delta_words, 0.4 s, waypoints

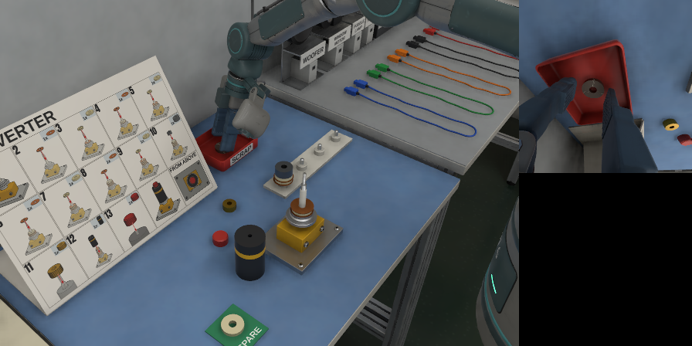R -70 718 972, -22 97 -13, 36 -5 -93, 47. Base. Camera 748, 0 64 77, 100 -1 0

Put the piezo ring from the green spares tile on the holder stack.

R right 3 up 91 near 32 tipaway 1 cw 7 tipright 4 B500500500
